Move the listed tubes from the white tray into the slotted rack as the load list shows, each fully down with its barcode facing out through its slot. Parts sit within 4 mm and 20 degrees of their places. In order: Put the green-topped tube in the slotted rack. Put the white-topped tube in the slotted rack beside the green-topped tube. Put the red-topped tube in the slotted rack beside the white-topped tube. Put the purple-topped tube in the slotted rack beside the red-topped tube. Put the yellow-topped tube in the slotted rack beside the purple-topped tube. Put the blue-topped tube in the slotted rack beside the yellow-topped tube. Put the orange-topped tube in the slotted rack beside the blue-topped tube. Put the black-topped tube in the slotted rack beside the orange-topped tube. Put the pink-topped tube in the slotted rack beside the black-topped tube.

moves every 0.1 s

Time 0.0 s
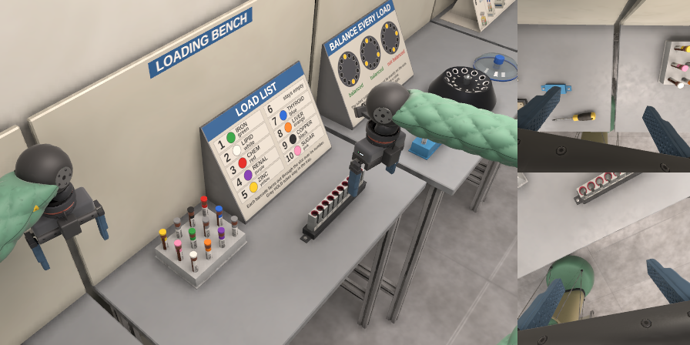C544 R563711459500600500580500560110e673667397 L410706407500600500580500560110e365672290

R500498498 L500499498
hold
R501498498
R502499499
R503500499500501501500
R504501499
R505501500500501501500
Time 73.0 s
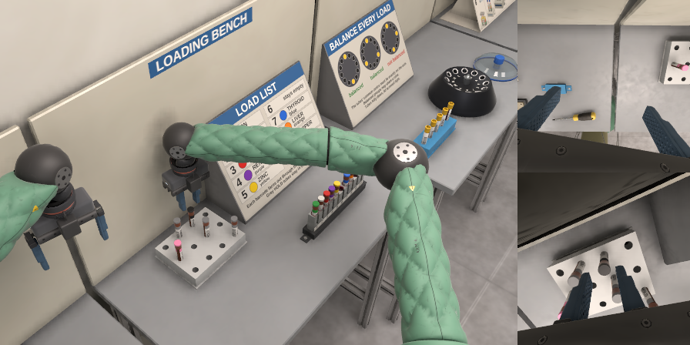C544 R454755482500600500576500565032e579696457 L410706407500600500580500560110e366672290

R501516499
R501517499
R501515498
R500511498500500500475
R500506499
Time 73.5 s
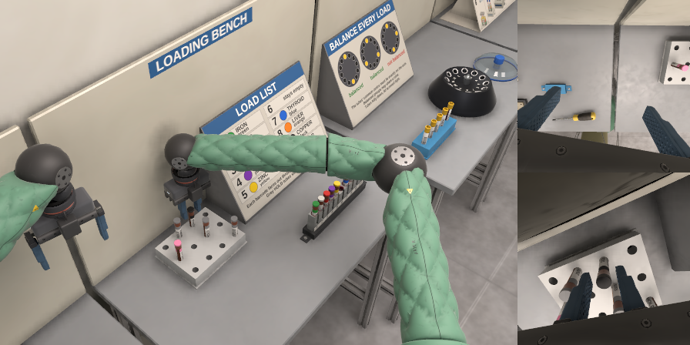C544 R454764482500600500576500565032e579700458 L410706407500600500580500560110e366672290

Re490503501
hold
hold
hold
R500497499
R500487498
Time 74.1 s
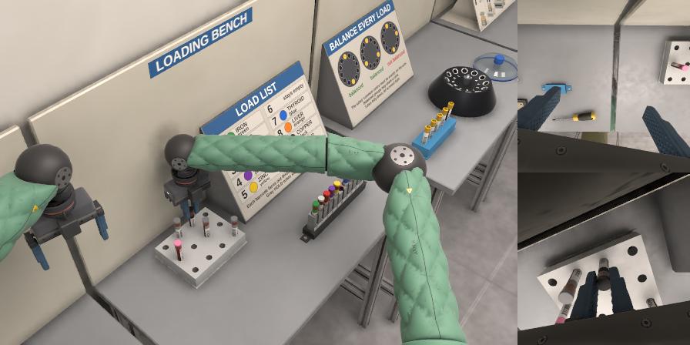C544 R454764482500600500576500565016e579700458 L410706407500600500580500560110e366672290

R500476498
R501463498e492488497
R501455499500501500500e491485496
R504449500500504500500e493483495
R508450502500508500500e496484495
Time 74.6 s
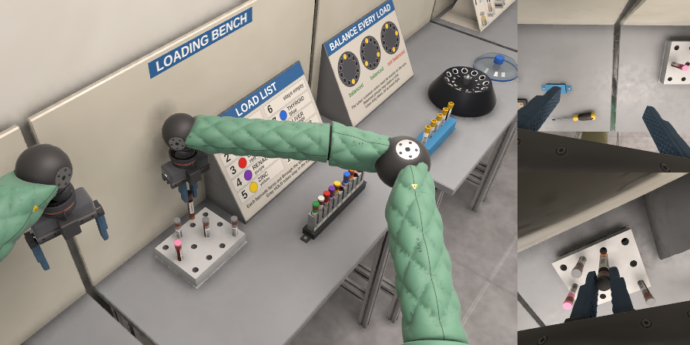C544 R455746482500600500578500563016e579692456 L410706407500600500580500560110e366672290

R518457505500512500500e505485495
R528466508500514500500
R540477513500516500500
R550485517500519500500
R557493519500521500500e539505497
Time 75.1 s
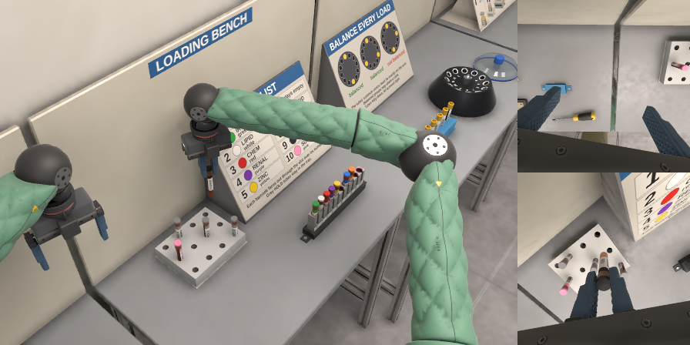C544 R471731487499600500591501540016e593688453 L410706407500600500580500560110e366672290

R562497520500522499500e543506495
R563498520500523499500e542508494
R562498519500523499500e541510493
R563498520500523500500e540511492
R563498520500523500500e539512491
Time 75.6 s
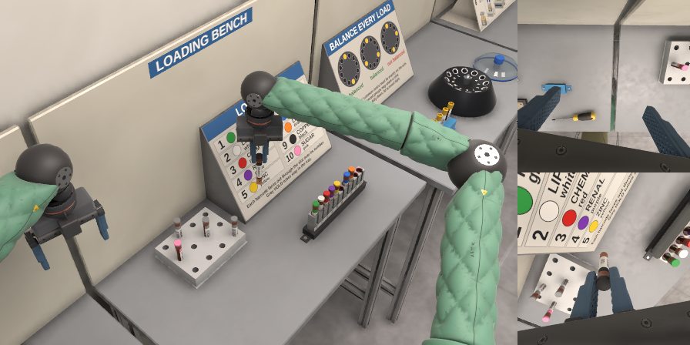C544 R503730499499600500600501501016e619691449 L410706407500600500580500560110e366672290

R564499521500523499500e536514491
R562498520500522499500e533513490
R562498520500522499500e532513489
R563498520500523499500e530513489
R562498520500523500500e528514489
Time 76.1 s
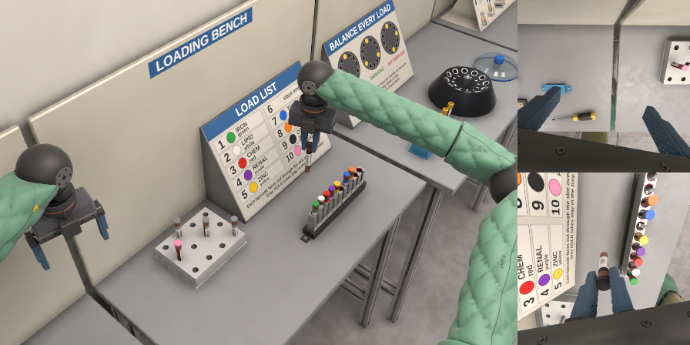C544 R536730510500600500592500461016e640698442 L410706407500600500580500560110e365672290

R562498519500522500500e526514489
R560499519501518499500e522513490
R557501518501514499500e519513491
R543505514500508499500e512510494
R528506509
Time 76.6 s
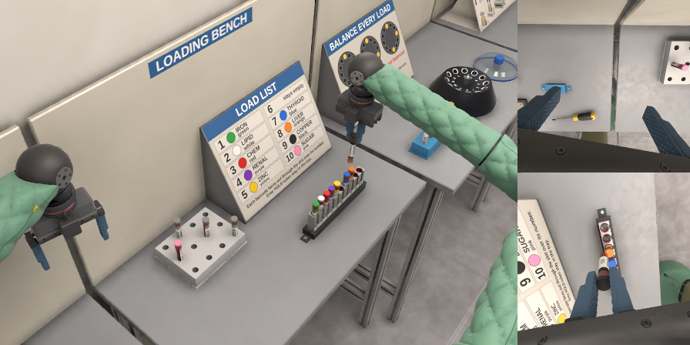C544 R565732520500600500577500436016e654706435 L410706407500600500580500560110e365672290

R514504504
R505501500501500500500
hold
hold
hold
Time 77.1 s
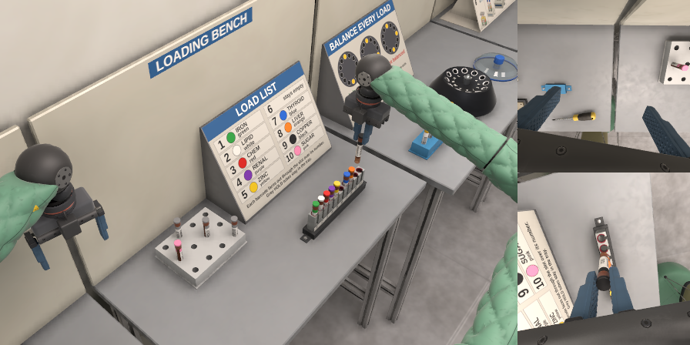C544 R569733521500600500576500435016e656707434 L410706407500600500580500560110e365672290

hold
R499497498
hold
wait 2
R500506498500501500500
R500515498
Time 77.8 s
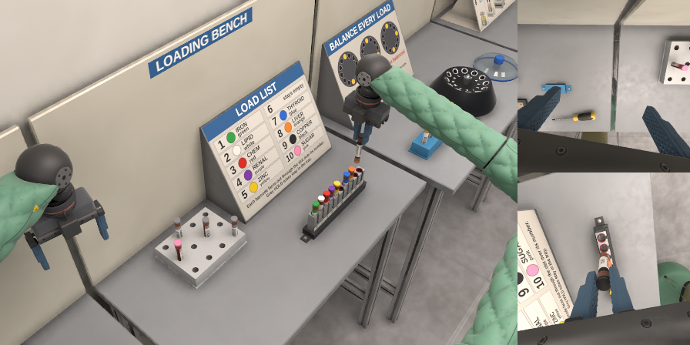C544 R568734521500600500576500435016e656707434 L410706407500600500580500560110e365672290

R500523498500502500500
R500525498500503500500
R500524498
R500521498500502500500
R500522498e497503503
